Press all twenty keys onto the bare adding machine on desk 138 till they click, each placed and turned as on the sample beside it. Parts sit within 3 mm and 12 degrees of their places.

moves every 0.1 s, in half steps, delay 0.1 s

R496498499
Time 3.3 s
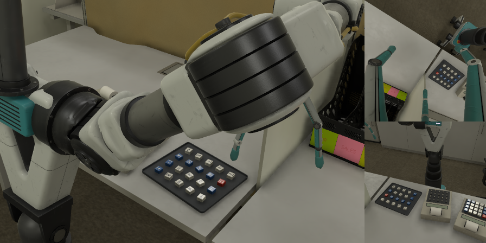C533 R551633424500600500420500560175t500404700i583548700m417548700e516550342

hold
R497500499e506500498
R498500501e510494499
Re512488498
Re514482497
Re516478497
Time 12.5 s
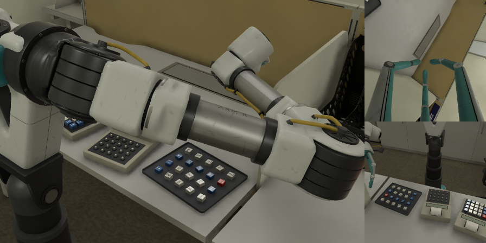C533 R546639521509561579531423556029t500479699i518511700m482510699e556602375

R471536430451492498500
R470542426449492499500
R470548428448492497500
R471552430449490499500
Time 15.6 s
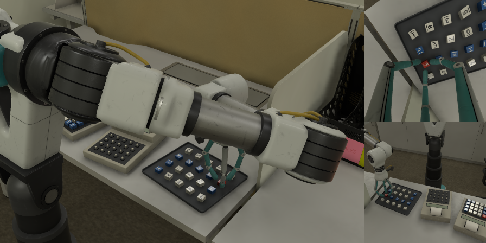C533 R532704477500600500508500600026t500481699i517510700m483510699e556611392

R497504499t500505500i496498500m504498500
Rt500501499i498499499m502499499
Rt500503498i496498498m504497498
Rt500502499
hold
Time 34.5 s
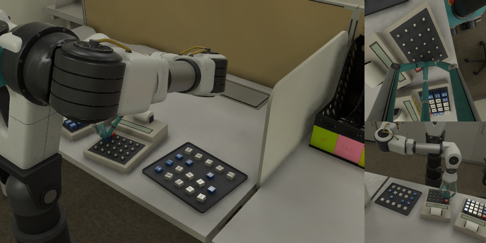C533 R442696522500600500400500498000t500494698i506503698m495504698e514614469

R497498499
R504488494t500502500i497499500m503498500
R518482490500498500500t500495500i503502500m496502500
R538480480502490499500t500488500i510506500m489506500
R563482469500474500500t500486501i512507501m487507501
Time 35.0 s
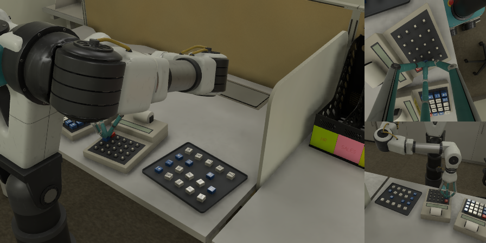C533 R443694521500600500400500497004t500491699i507504699m493504699e518613467

R588486461500460500500t500491501m491505501
R608488452500450500500e588462435
R617492446500444500500i501501500
R621494445499440498500
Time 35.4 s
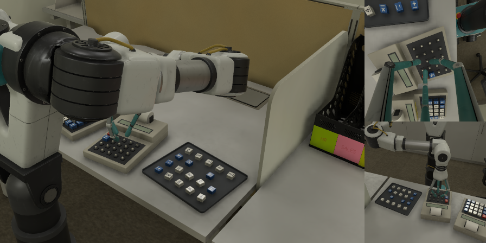C533 R459692514500600500404500473028t500479700i518510700m482510700e532607456

R622496444497440499500
R622498444497440499500
R622500444498440501500
R621502445500440500500
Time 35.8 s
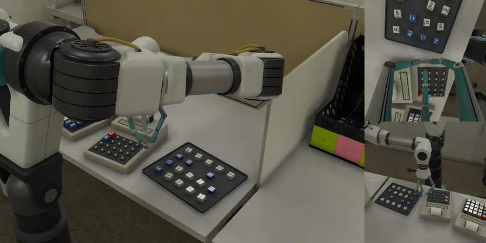C533 R481692505500600500419500441029t500479700i518510700m482510700e546601440

R622504444499442498500
R621508445499440498500e547466399
R621512445499442498500e540468401
R617516446500442500500
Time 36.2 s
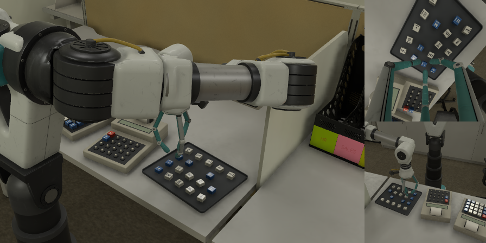C533 R503693495500600500445500416029t500479700i518510700m482510700e555596422

R604520453500448500500
R586524461499454498500
R560526472499466498500
R535524484
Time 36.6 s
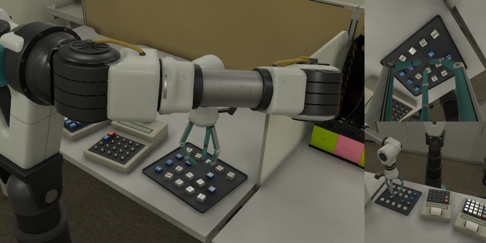C533 R520697487500600500473500404029t500479700i518510700m482510700e558594409

R516518490
hold
hold
hold
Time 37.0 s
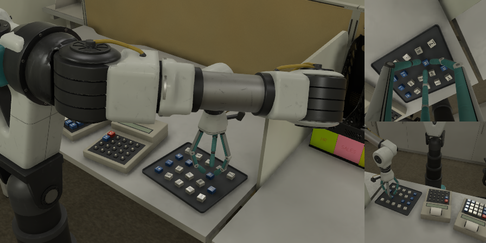C533 R524700485501600500478500402029t500479700i518510700m482510700e558594408

hold
hold
R496496501
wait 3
R497506499
R497516497
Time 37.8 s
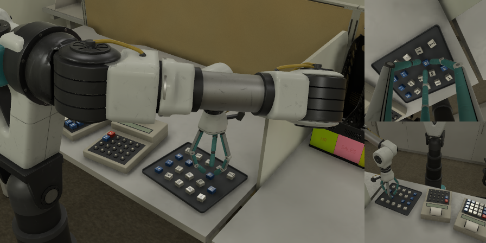C533 R524700486501600500478500402029t500479700i518510700m482510700e558595408

R497522497
R497522497t500503500i497498500m503498500
R497516499t500505500i495497500m505497500
R497510499500500500500t500505500i495497500
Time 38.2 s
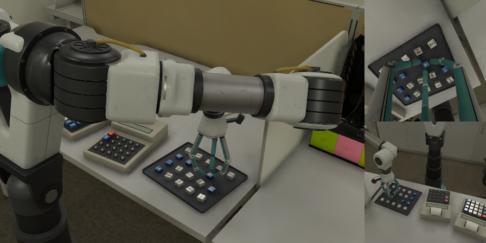C533 R524704485500600500478500402025t500481700i516509700m484509700e558597408

R497504499t500502499i497498499m503498499
Rt500503499i496497498m505497498
Ri496498498
Rm504497499
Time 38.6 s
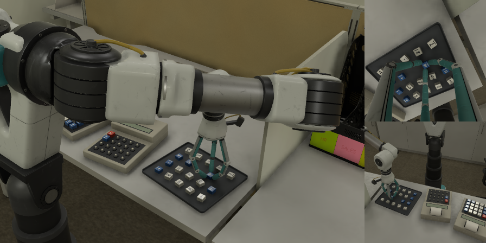C533 R524705485500600500478500402020t500483699i514508699m486508699e558597408

Rm503497499
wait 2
R492486503500502500500
R481474507500506500500
R455460516500518500500
R428454525500532500500e493492541
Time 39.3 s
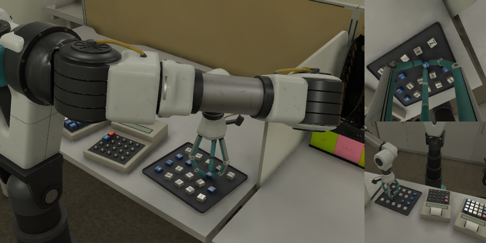C533 R522703486500600500476500403020t500483700i514508699m486508700e558596409

R401454537500546500500e486498564
R382458544498554501500t500504499i499499500
R370466548498558501500
R366472547498560501500
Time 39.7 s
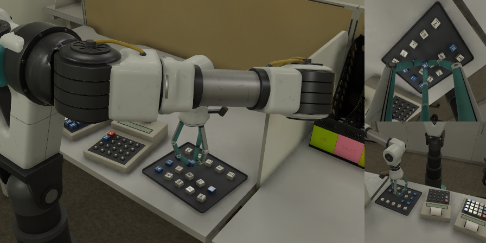C533 R505695492500600500450500413019t500484699i513508699m486508700e554597423

R366478547500560500500
R366480547500560500500
R367484549500560500500t500503499m503496498
R364488548500560500500e431528598
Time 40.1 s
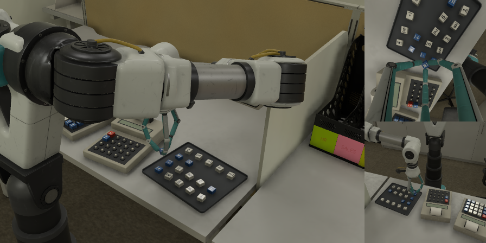C533 R483692501500600499423500436019t500484699i513508699m486509700e545602441

R364492548500560500500
R366494547500560500500
R368500546500560500500
R374504544500558500500
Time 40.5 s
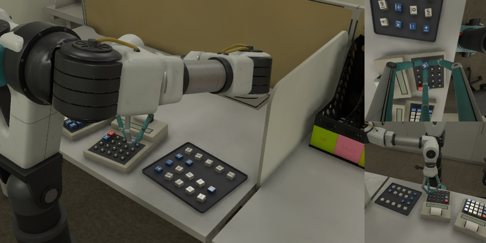C533 R460691509500600499405500468019t500484699i513508699m486508699e530608458

R391510538503550501500
R411514531503540501500
R441516521502524499500
R466516512500512500500
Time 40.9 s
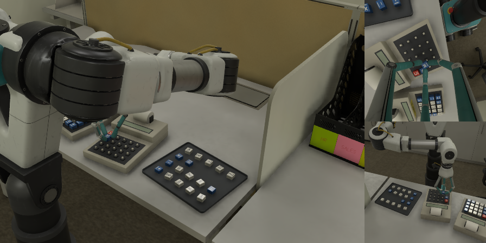C533 R441693516500600499400500496019t500484699i513508699m486508699e517613467

hold
hold
R497500499
hold
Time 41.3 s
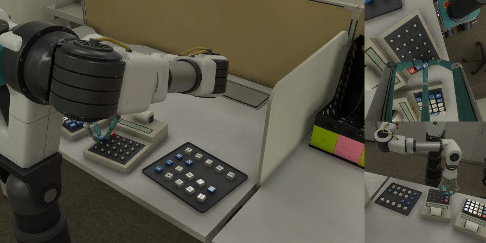C533 R439695517500600499400500499019t500484699i513508699m486508699e515615468

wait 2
R497502499501502497500
R495506498
R494508496501502497500
R495508498
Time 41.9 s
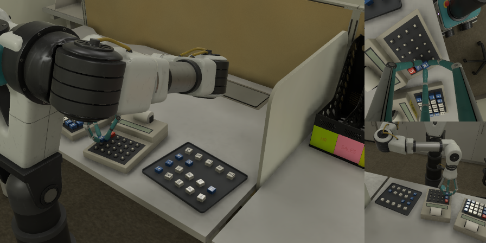C533 R439696517500600499400500500019t500484699i513508699m486508699e515615468

R497506499
R497506499
hold
hold
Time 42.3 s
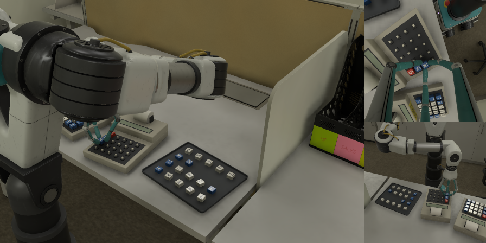C533 R439697516501600500400501500019t500484699i513508699m486508699e515616468

hold
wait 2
R498498501t500502500i499500500m501498500
Rt500499500i500500501m500500501
Ri501500500m499500500
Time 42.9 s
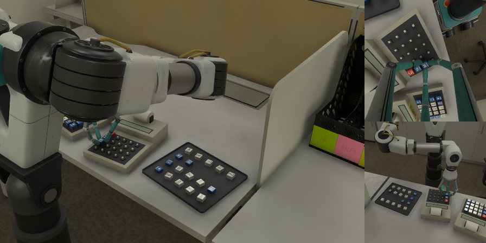C533 R439697516501600500400501500020t500483700i513508700m485509700e515616468

Rt500498500i502501500m499501500
Rm499501499
hold
Ri501501500
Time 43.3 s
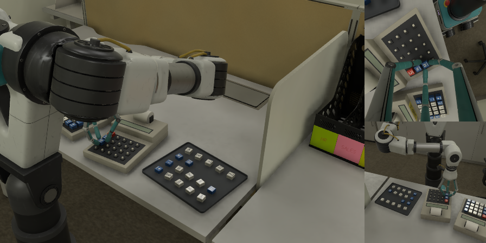C533 R439697517501600500400501500024t500481700i515509700m484510699e515616468

Ri501501500
Rt500499500i501501500
Rm499500501
Ri501500500
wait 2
R497494499
R497488499
R497482499
R497482499t500503500i497498500m503498500
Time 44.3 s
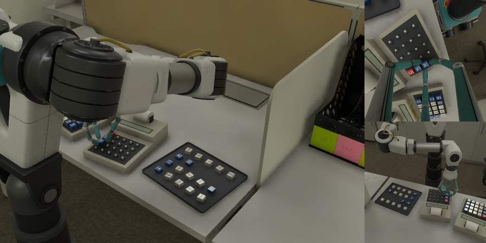C533 R439696516501600500400501500026t500480700i517510700m483510700e515615468

R498486501t500505500i495497500m505497500
Rt500505500m505497500
R498498501t500505500i495497500m505497500
R497502499501502502500t500505500i495497500m505497500
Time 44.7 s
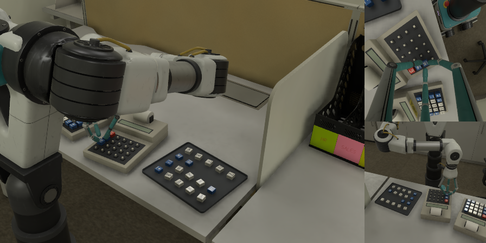C533 R439694516501600500400501500015t500486700i512507700m488507700e515614468

R497504499t500505500i495497500m505497500
R497504499t500505500i495497500m505497500
R498508501t500505500i495497500m505497500
R498514501t500505500i496498500m504497500
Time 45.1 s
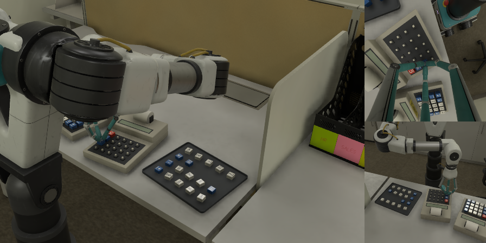C533 R438695516500600500400500501002t500492700i506503700m494503700e515615467

R497518499t500503499i496498498m505497498
R499522498t500505498i493497497m507496497
R499522498499500498500
hold
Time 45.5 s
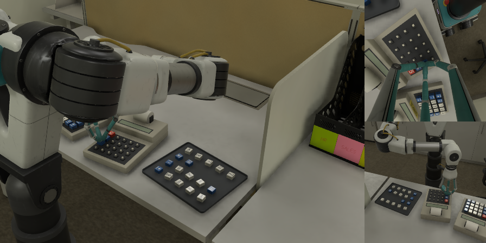C533 R438696517500600501400500501000t500494699i505503699m495503699e515616467

R499520498
hold
hold
R499506498
R501494497m506496499
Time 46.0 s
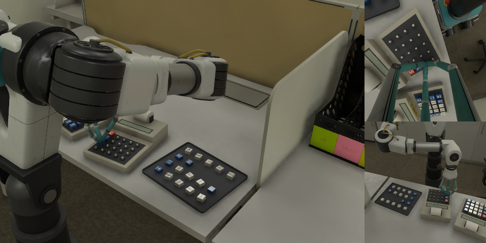C533 R438696517500600501400500501000t500494699i505503699m495503699e515616467

R513486493500498500500t500500499i498499499m501499499
R530482489500496500500t500491500i507504500m493504500
R558482484500490500500t500486500i512507500m488507499
R585484477500482500500i512507500m488507500e570470457
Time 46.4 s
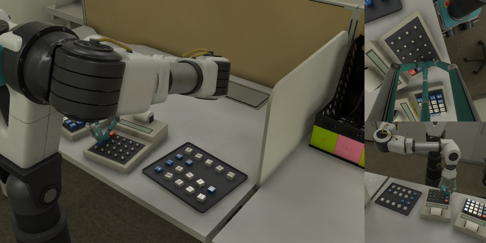C533 R442694516500600500400500499008t500489699i508505699m492505699e519614465

R610488470500474500500t500494500i507504500
R626490466500468500500t500498500
R634494464499466498500
R638496464499464498500
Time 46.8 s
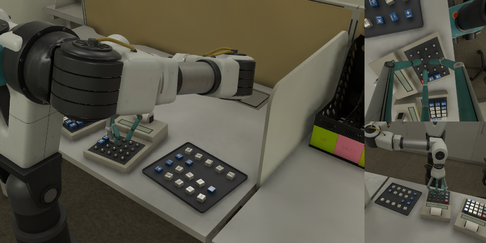C533 R461692511500600501401500484029t500479699i518510699m482511699e535608453

R638498464499466498500
R638500464497466499500
R637500462498466501500
R638502464500464500500
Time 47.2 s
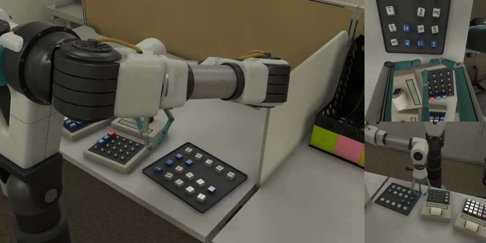C533 R486692504500600500407500463029t500479699i518510699m482511699e548603436

R638506464500466500500e548468402
R636510465499466498500e540466410
R634512466499466498500
R626518466499466498500
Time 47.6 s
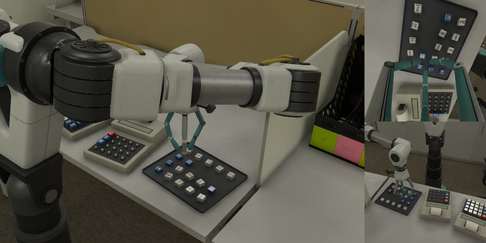C533 R510694498500600500416500445029t500479699i518510699m482511699e555597420

R609522472499472498500
R585526477499478498500
R554526485499486498500
R529522492
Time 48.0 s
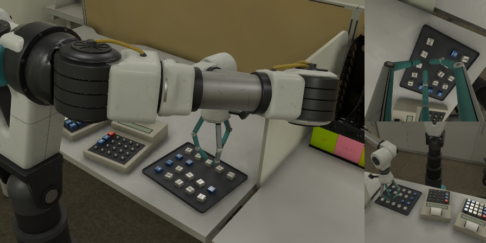C533 R529698493500600500427500432029t500479699i518510699m482511699e557597411

R511512496
hold
R497500499502500499500
R497498499
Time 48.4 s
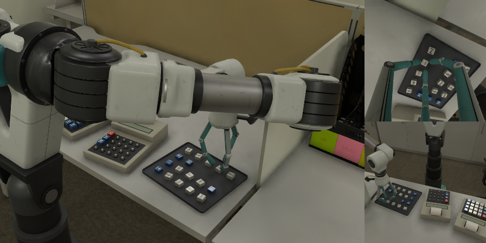C533 R531700492500600500428500431029t500479699i518510699m482511699e557597410

hold
hold
R496506501
R497514503
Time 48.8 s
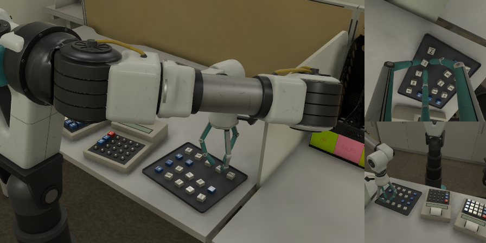C533 R531701492500600500428500431029t500479699i518510699m482511699e558598410

R498520501
R498520501t500502500i498499500m502499500
R497514499t500505500i496498500m504498500
R498508501500500500500m504498500
